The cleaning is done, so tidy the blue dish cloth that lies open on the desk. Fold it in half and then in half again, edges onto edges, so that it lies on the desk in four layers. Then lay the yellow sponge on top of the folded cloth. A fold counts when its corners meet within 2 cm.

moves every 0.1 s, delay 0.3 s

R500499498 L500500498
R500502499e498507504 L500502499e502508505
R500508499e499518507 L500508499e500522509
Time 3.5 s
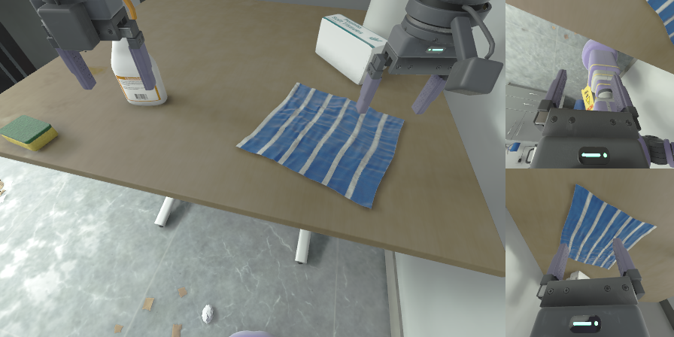C552 R548552313500600500400500501068e579513266 L458543313500600500600500499068e428505266

R500516499e500528508 L500516499e498534512
R500522499e500534509 L500522499e498540512
R500527499e500537509 L500527499e498542512
R500527498499500500500e500535508 L500527498499500500500e499540511
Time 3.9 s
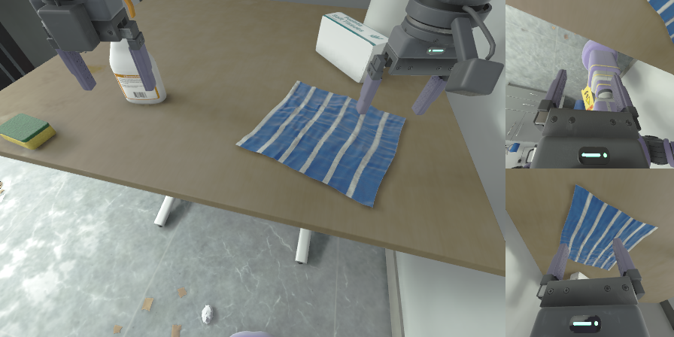C552 R548552313500600500400500501068e579514267 L458543313500600500600500499068e427506266

R499520498e499528507 L500521498e501532509
R499518498e499527506 L500519498e501530508
R500518498e499527506 L500518498e502529508
R500519499e499528506 L500519499e502530508
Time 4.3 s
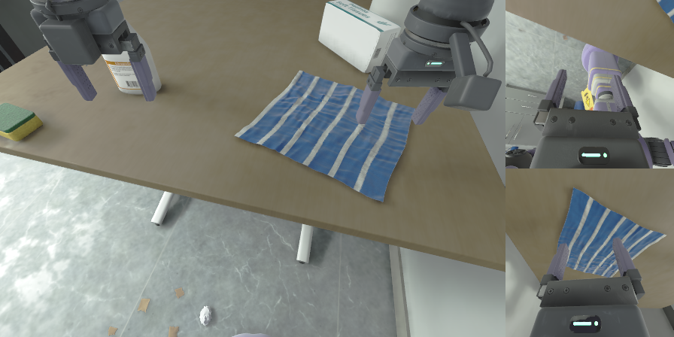C552 R548555310500600499400500501068e581520267 L458546310500600499600500500068e425515268

R500520499e499530507 L500520499e501530508
R500518498501500500500e500527506 L500518498e501525505
R500513498e498525507 L500512497501500500500e501519505
R500506498e497519507 L500506497e501512504
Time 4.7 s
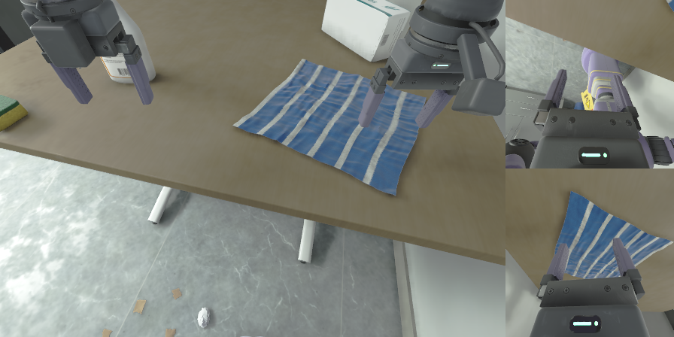C552 R548554308500600499400500501068e581522266 L458545308500600499600500499068e425518268

R499501498e496509505 L500501498
hold
hold
hold
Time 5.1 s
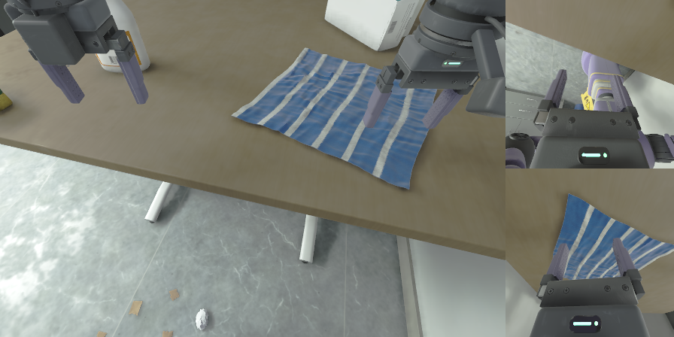C553 R548551305500600500400500501068e582526266 L458542305500600500600500499068e424519267

R500500499500500500460 L501500500500500500460
R501501498500502500500 L506502503501502500500
R502502498501505500500 L513505507502505499500e510495506
R502504498501507500500e502496498 L522508513503508499500e515492508
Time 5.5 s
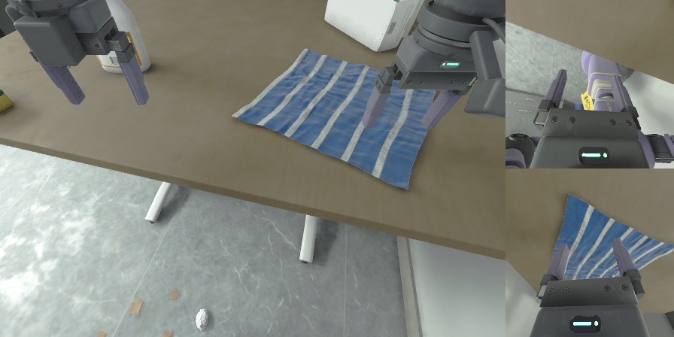C552 R548552306500600500400500501068e581527266 L458543305500600500600500499068e424519267

R503505498501510500500e504492495 L528510517504510499500e520493511
R504506497501512500500e504494495 L534513521505512498500e526494514
R504507497501513500500e503496497 L538514523506513498500
R505508498501514500500e504497495 L540514525506513498500
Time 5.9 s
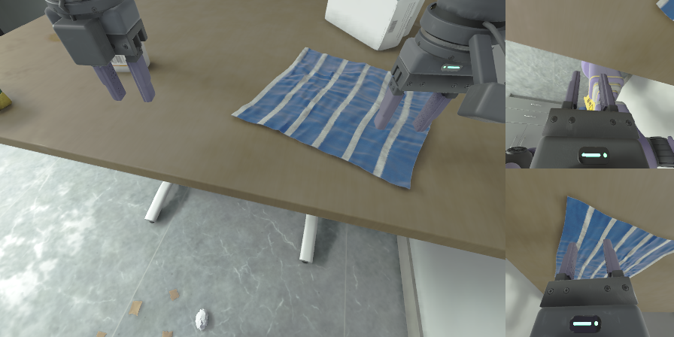C553 R549553305501600501400500509033e583526265 L465545310501600503600499491028e427517269

R505507498502514500500 L540515525506514498500
R504507497502514499500 L540515524507514498500
R503508497501513499500 L539515523507514498500
R503507497501512500500 L536514522506513498500
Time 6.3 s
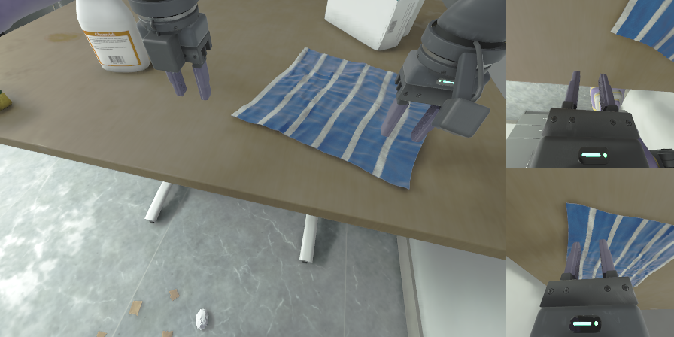C553 R551557305501600502404500529028e585524262 L481552321504599510596498471028e439516275

R503506497501511500500 L532512519505511498500
R502504498501508500500 L524509514504509498500
R501502498501505500500 L516506508503506498500
R500500498500503500500 L507503503502503499500
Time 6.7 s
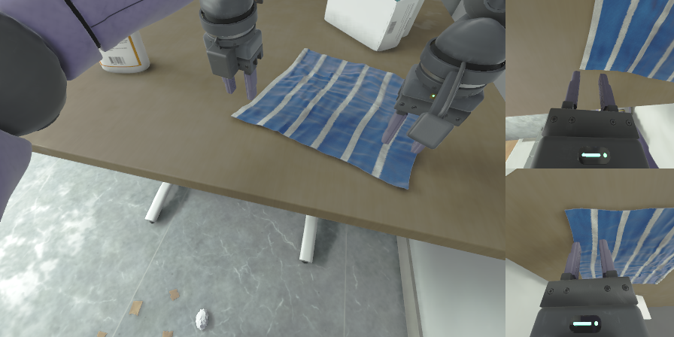C553 R553560304502600504412500547028e587525260 L498558332509598517588500453028e456520280

L501501499
hold
hold
hold
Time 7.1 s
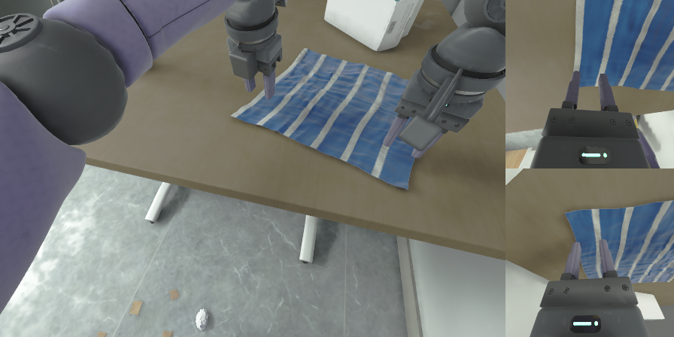C553 R553561304503600504416500554028e587526259 L504561336512597519584500446028e466522280

hold
R498499498
hold
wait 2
R499507499 L498507496
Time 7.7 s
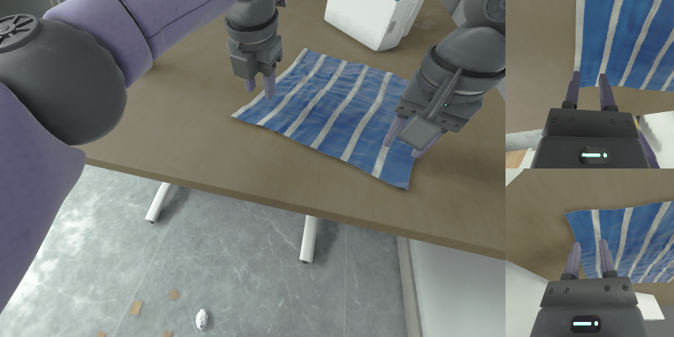C553 R553561304502600504416500554028e587526259 L504561336512597519584500446028e466522280

R499514499500500499500 L498515495
R499515499 L498516496
R499514499 L498514496
R499512499 L498511496
R499509499 L499510497
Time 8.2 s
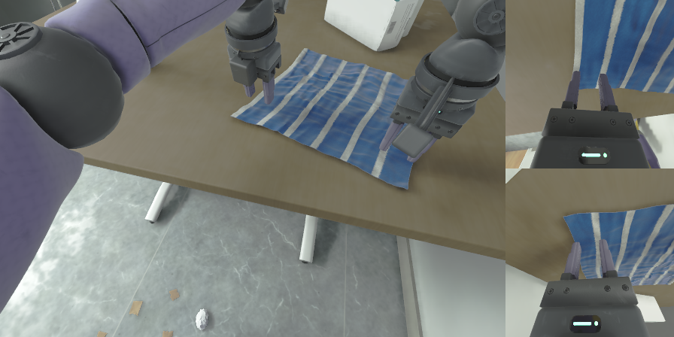C553 R553564304503600504416500554028e588527259 L504564336512597519584500446028e465524281

R499505499501500500500
L499501497
hold
hold
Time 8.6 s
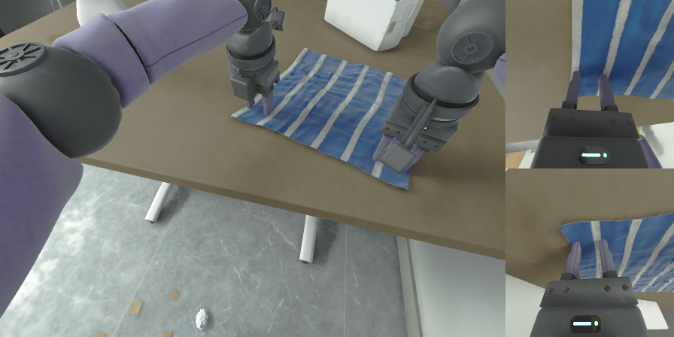C553 R553570304503600504416500554028e588529259 L504570336512597519584500446028e463527281

hold
hold
L498499497
L497499495
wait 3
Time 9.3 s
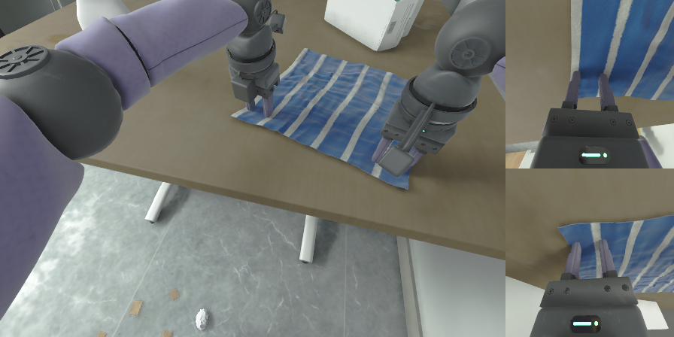C553 R553571304503600505416500554028e588530259 L503570335512597519584500446028e463527281

R500500498 L499500498
R500501498 L499501497
R499501497500499500500 L498501493499499500500
R500501494500498500500 L497501489499498500500
R500501491500497500500 L496501484499497500500
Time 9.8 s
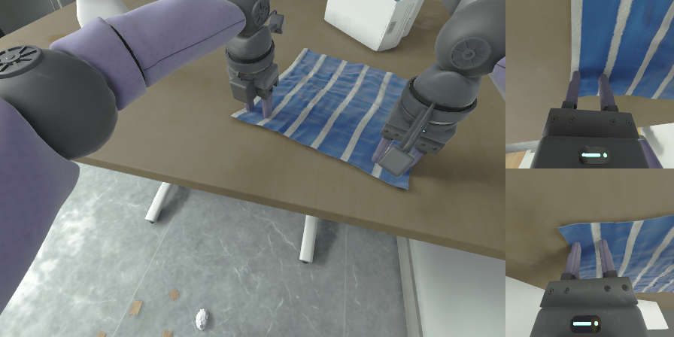C553 R553571304503600505416500554028e588530259 L503570335512597519584500446028e462528281

R500501488500495500500 L495501480498496501500
R500501486500494500500 L494501477497495501500
R500501486500494500500 L494501476497494501500
R500501486499495500500 L494501475498494501500
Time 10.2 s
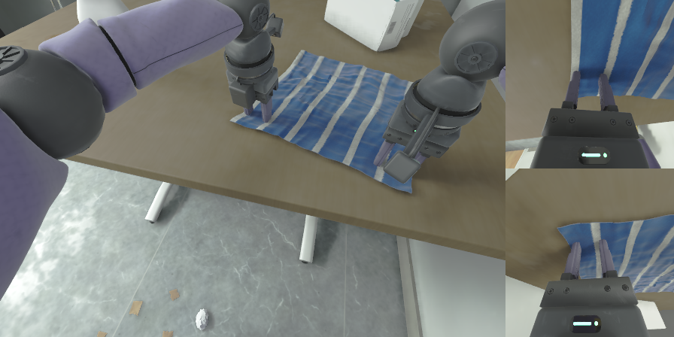C552 R553571302503600505414500551028e589530258 L503570331511598519586500449028e458528281

R500501485499495500500 L495501475498494501500
R500501485500494500500 L495501475497494501500
R500501485500494500500 L495501475496494501500e491497498
R500501485500494500500 L495501474497494501500
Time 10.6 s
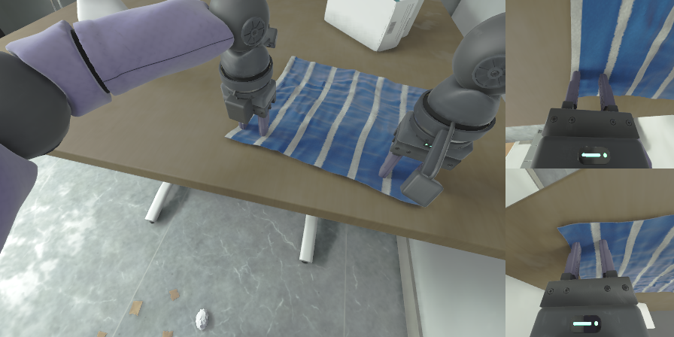C552 R554571297503600505410500544028e592530254 L501570322508598517590500456028e451527281

R500501486500494500500 L495501474497494501500
R500501486499494500500 L496501475497495501500
R499501486499495500500 L496501476497495501500
R499501487500495500500 L496501477497495500500
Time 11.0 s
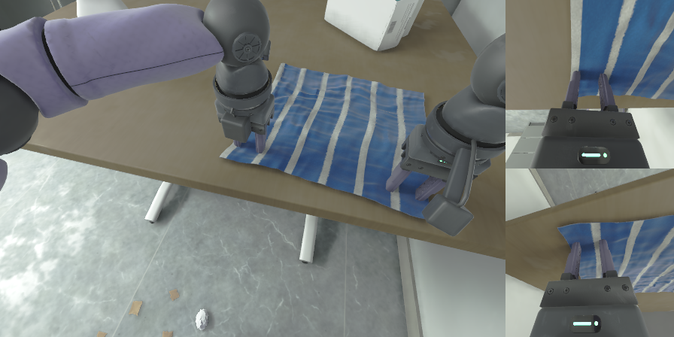C552 R554570291502600506407500536028e594530250 L499570311505599514593500464028e446526280

R499501488500495500500 L496501480497495500500
R499501490500496500500 L497501484498496500500
R499501493 L498501488
R499501496 L498501493499499500500
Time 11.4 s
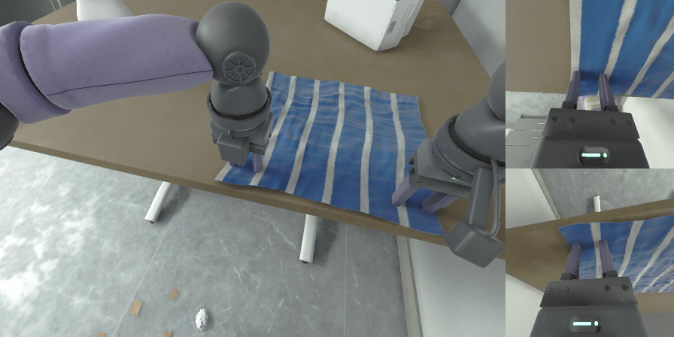C552 R554570285502600506404500528028e596530247 L498570302503599510596500471028e443525279

hold
hold
R500492500 L500491500
R501483502500503500500 L500482503500504500500
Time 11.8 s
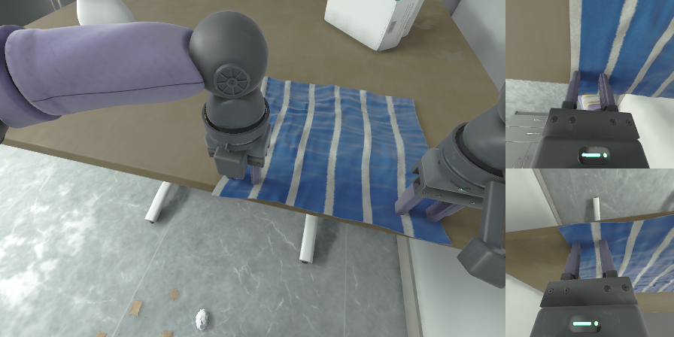C552 R554570283502600506403500525028e597530245 L497570297503600509597500475028e442525278

R503482509501516499500e495491510 L501482511501516498500
R505486517501529497500e494490514 L502487518502528497500
R507490521501535497500e491494516 L502491522502535496500
R508493521502537497500 L503493522503538496500
